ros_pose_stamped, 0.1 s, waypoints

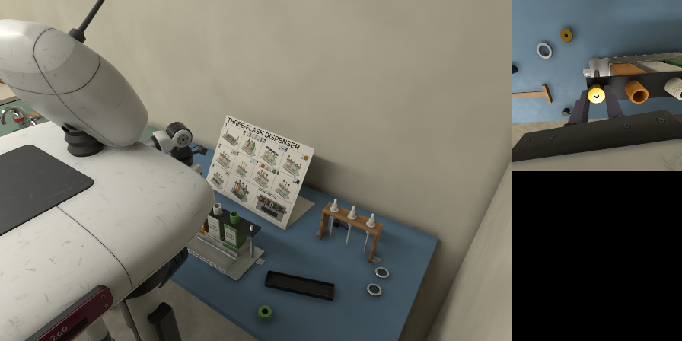R 558 255 140, -1 1 -100, 15 -99 -1, 27. Base. Camera -49 -482 852, 67 49 -56, 59 -81 -1
pose: {position: {x: 0.5582, y: 0.2553, z: 0.1405}, orientation: {x: -0.997, y: -0.075, z: 0.005, w: 0.003}}
gripper: {position: 0.0271}
base: {forward: 0.0000, left: 0.0000, turn_left: 0.000}

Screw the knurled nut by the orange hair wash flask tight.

pose: {position: {x: 0.5615, y: 0.2542, z: 0.1407}, orientation: {x: -0.945, y: -0.327, z: 0.004, w: 0.002}}
gripper: {position: 0.0371}
base: {forward: 0.0000, left: 0.0000, turn_left: -0.001}
